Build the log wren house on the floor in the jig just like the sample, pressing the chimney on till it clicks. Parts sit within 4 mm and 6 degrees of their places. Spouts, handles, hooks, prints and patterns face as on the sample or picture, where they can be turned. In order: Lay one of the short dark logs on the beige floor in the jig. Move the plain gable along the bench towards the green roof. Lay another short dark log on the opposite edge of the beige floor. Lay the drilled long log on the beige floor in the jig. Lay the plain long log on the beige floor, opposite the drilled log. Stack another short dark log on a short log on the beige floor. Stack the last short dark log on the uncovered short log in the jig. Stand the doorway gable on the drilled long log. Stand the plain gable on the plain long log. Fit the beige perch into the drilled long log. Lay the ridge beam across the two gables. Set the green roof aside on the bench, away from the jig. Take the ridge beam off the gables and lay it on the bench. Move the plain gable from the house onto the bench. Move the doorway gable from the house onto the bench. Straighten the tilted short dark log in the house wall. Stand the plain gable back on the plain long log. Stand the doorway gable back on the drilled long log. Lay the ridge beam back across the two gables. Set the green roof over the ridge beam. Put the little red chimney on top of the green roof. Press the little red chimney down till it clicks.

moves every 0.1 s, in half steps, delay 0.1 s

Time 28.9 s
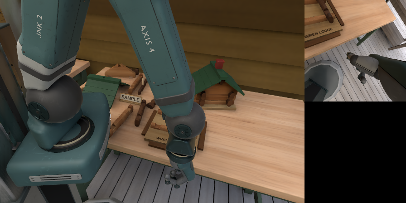C536 R510624319440580502580560497000t573574586i522553579m505534582e476488327

B500500512
B500500513
B500500514
B500500515
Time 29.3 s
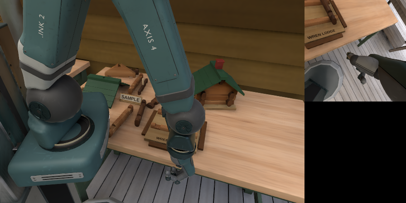C536 R510624322440580499580560501000t573574586i522553579m505534582e476488329

B500500516
B500500517
B500500518
B500500519
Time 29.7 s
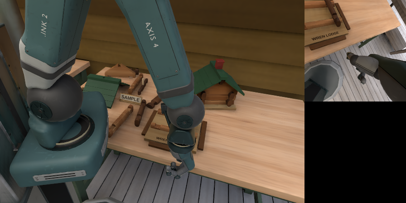C536 R511624326440580497580560504000t573574586i522553579m505534582e476488331

B500500519
B500500518
B500500518
B500500518
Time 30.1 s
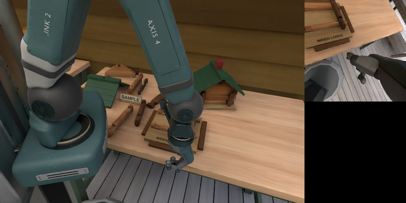C536 R511624330440580493580560509000t573574586i522553579m505534582e477488334

B500500518
B500500518
B500500518
B500500517
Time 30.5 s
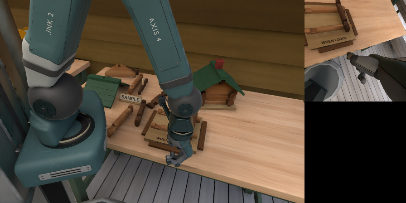C536 R511624334441580491579560512000t573574586i522553579m505534582e477488335

B500500516
B500500515
B500500514
B500500513
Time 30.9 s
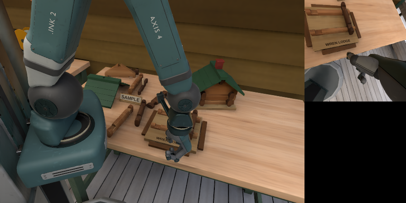C536 R511624337441580488578560516000t573574586i522553579m505534582e476488338

B500500511
B500500510
B500500509
B500500508
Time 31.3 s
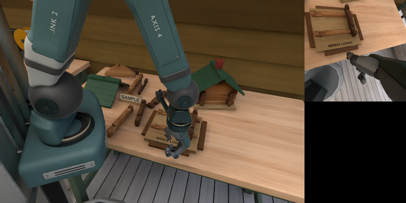C536 R511624340442580486578560519000t573574586i522553579m505534582e476488339

B500500506
B500500504
hold
B500500501
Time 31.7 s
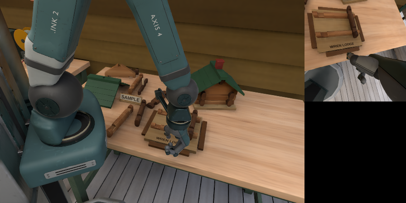C536 R511624342442580485578560520000t573574586i522553579m505534582e476488340

hold
hold
hold
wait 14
R497498516t495515497i500504507m500520507
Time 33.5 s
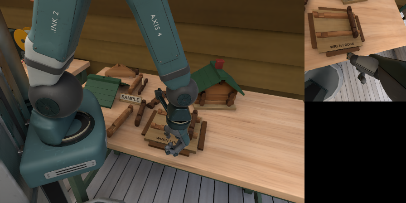C536 R511624342442580485577560520000t573574586i522553579m505534582e476488340

R495496534500502500500t491520496m500524509
R491494562t492518495m499519506
R486492585500504500500t495509496m499508502
R481490603500506500500t497504497
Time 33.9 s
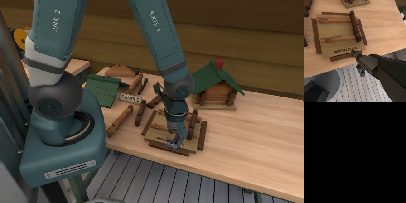C536 R509623353442580486578560519000t566594581i522557586m505557590e474488344

R479490609500506500500
R477488611500506500500
R475488611500506500500
R475490611500506500500
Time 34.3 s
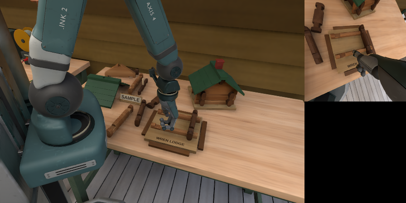C536 R505621373441580487578560517000t564595579i522557586m505558590e472487350

R473490611500506500500
R471490609500506500500
R467492609500506500500
R465492609502508498500
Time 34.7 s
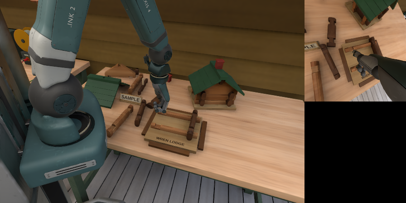C536 R499619399440580490579560513000t564595579i522557586m505558590e469489361

R463492608
R463490608500506500500
R461490606500506500500
R459490608500508500500
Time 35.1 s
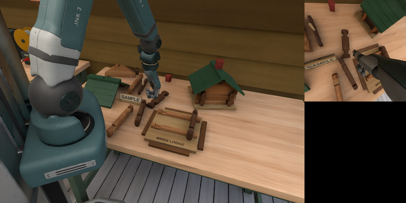C536 R491617421440580492579560510000t564595579i522557586m505558590e467491370

R455492604
R453492602502506500500
R453492602502506500500
R451490602502506500500
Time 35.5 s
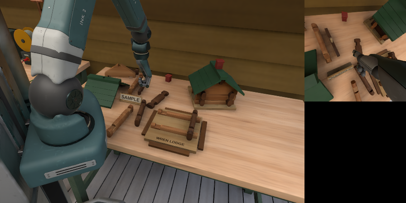C536 R483616440440580494580560507000t564595579i522557586m505558590e465494378

R449490602500506500500
R448492600500506500500
R446492598502506500500
R444492596502506500500
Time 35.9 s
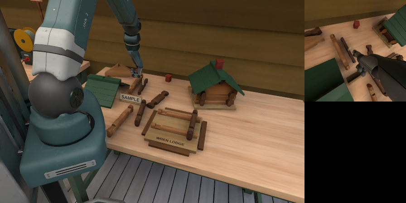C536 R471614464440580497580560504000t564595579i522557586m505558590e460502392

R442490596502506500500
R440492595500506500500
R440492593500506500500
R438492591
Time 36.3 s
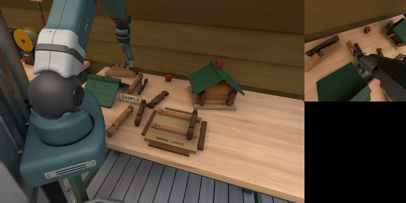C536 R460612481440580499580560501000t564595579i522557586m505558590e457508400

R436492591502504500500
R438498585502506500500
R445506576502506500500
R457524556
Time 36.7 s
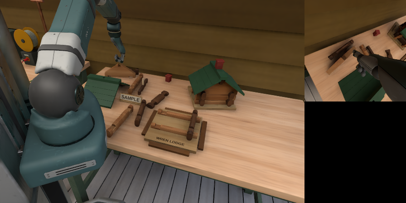C536 R446612502440580501580560498000t564595579i522557586m505558590e450525413

R472540535502502500500
R487542515
R498534506
R502518500
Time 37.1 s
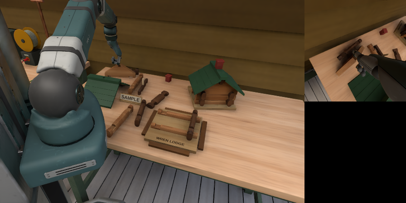C536 R442619506440580502580560497000t564595579i522557586m505558590e448533418

hold
R500500498
hold
Rt503495502
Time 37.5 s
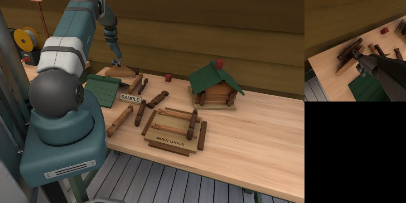C536 R442620506440580502580560497000t564595579i522557586m505558590e448533418

Rt501490505
Rt502490505
Rt503490503
Rt505491501
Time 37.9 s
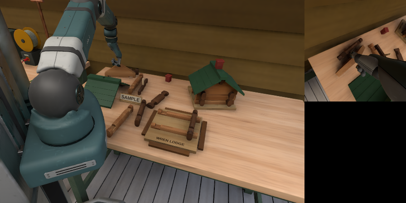C536 R442620506440580502580560497000t566585585i522557586m505558590e448533418

Rt508490501
hold
hold
Rt501498500
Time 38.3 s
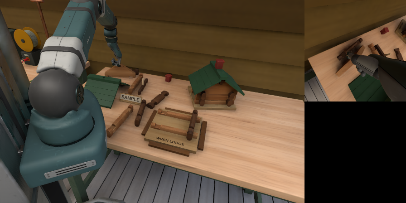C536 R442620506440580502580560497000t573576585i522557586m505558590e448533418

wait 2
R502508498
R502518496
R502536494
R502548496
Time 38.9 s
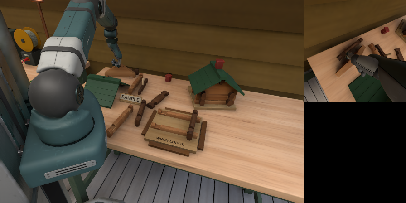C536 R442622506440580502580560497000t574574585i522557586m505558590e448534418

R502552500
R500546502
R500532502
R500518502
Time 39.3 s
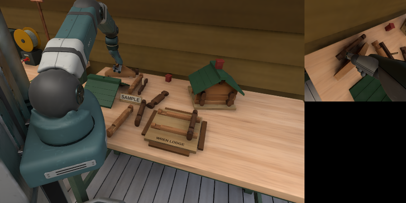C536 R442632506440580502580560497000t574574585i522557586m505558590e448538420

hold
Rt499500499
hold
Rt499501499
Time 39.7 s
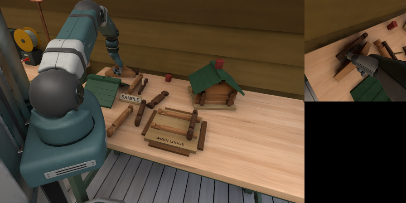C536 R442634506440580502580560497000t573574584i522557586m505558590e448540420

Rt488510496
hold
Rt489507497
Rt489504495
Rt491504494
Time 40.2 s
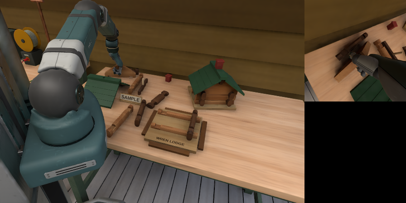C536 R442634506440580502580560497000t561583581i522557586m505558590e448540420

Rt492504493
Rt492505494
Rt491505495
Rt490505494
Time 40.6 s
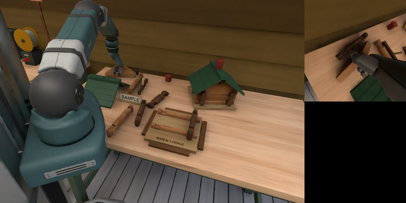C536 R442634506440580502580560497000t559585576i522557586m505558590e448540420

Rt489505494
hold
hold
R496492496
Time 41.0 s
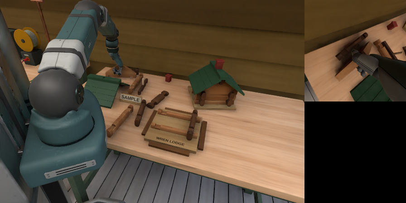C536 R442634506440580502580560497000t559588572i522557586m505558590e448540420

R492484490500502500500
R485476479
R477474469500502500500
R477478467
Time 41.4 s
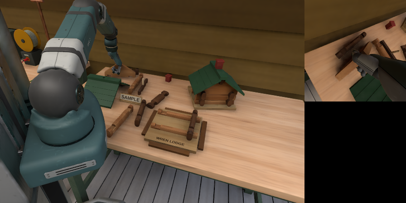C536 R441632504440580503580560497000t559588572i522558586m505558590e448536419

R481484471
R489492483
hold
hold
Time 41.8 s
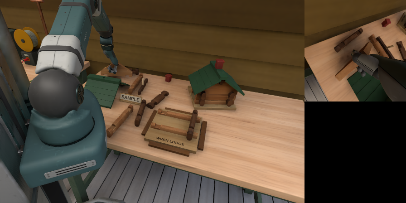C536 R437628499440580503580560496000t559588572i522558586m505558590e446529415

hold
hold
R500502498500496500500
R500508498500492500500
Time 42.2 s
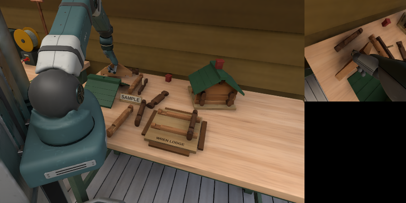C536 R437628499440580502580560497000t559588572i522558586m505558590e446529415

R500510498
R500510498
R500516498
R500522498
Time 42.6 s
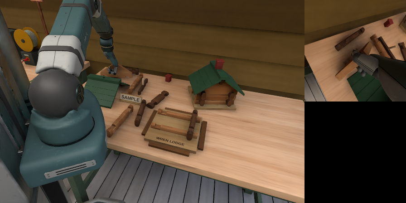C536 R437631498440580501580560499000t559588572i522558586m505558590e446530416

R500520500
R500512500
hold
hold
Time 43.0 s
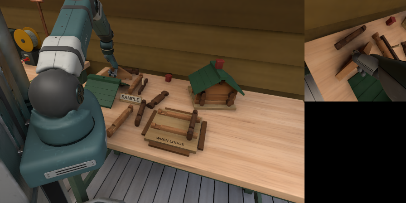C536 R437634498440580501580560499000t559588572i522558586m505558590e446532417

hold
Rt517487511
Rt525478511
Rt524478509
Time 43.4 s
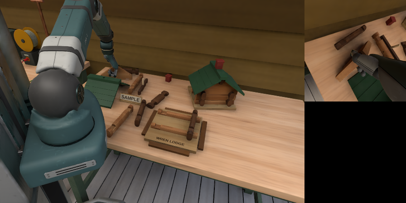C536 R437634498440580501580560499000t573578580i522557586m505558590e446532417

R500500500t508491504
Rt496503502
Rt492507501
hold
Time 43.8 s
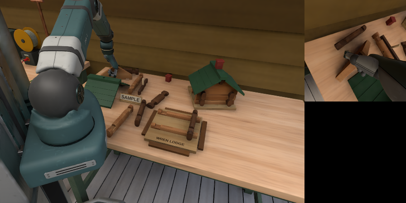C536 R437634498440580501580560499000t579571584i522557586m505558590e446532417

hold
Rt498501500
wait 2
R500488498
R500472496
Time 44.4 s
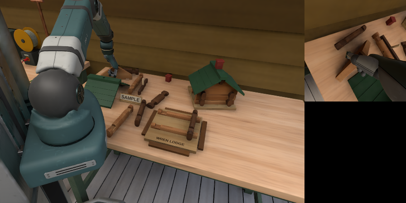C536 R437634498440580501580560499000t575575584i522557586m505558590e446532417

R500450496
R500436496
R500440498
R500458498
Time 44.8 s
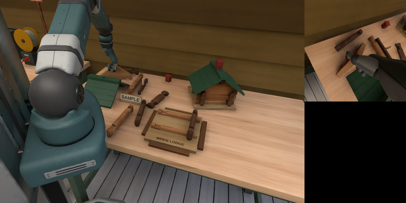C536 R437622498440580501580560499000t574575584i522557586m505558590e446525413

R500478500
hold
hold
hold
R500490500t494515497i500500499m500499499
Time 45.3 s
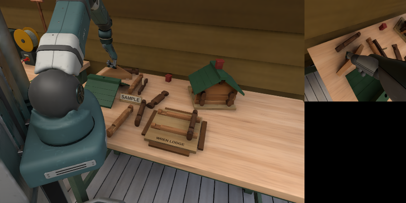C536 R437619498440580501580560499000t574575584i522557586m505558590e446524413

R502476500t489521496i500499498m500499498
R504460502t488519496i500498497m500498497
R510450508500498500500t490511497i500498496m500498496
R525454525500496500500t493505498i500498495m500497495
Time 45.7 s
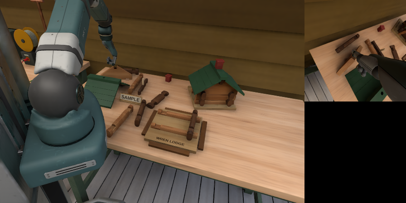C536 R437614498440580501580560499000t565595580i522556583m505556588e446522412

R542468546502496500500t494503499i500498496m500497495
R557496561504494500500t495502499i500498496m500498496
R563522565504492500500t505498501i500499499m500500498
R550552552
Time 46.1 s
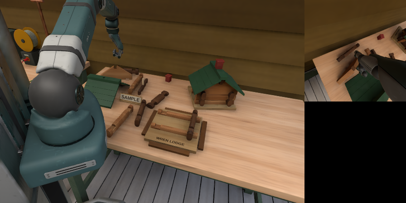C536 R446609508440580500580560503000t558599579i522554577m505553582e450529415

R533574533502498500500i500500501
R513584517
R506582506
R500564500502500500500
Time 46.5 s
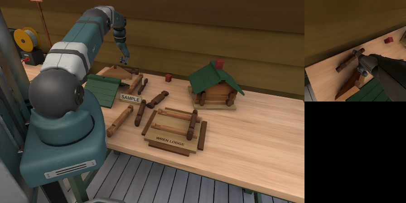C536 R452624514440580499580560505000t565596580i522553578m505554581e453547422

R500544500
R500520500
R500506500
hold
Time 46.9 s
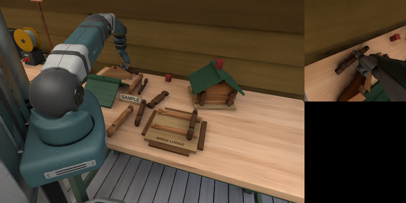C536 R452632514440580499580560506000t565596580i522553578m505554581e453551423

hold
Rt504493503m501491500
Rt500492505
Rt501491504m501491500
Rt503491502m500491499
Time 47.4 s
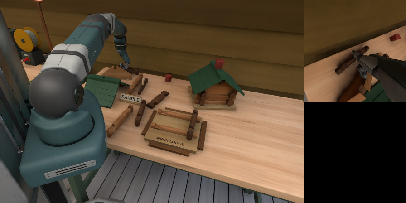C536 R452632514440580499580560506000t565590584i522553578m505546582e453551423

Rt505491501m500491498
Rt506491500m500492499
Rt506491500m500495501
hold
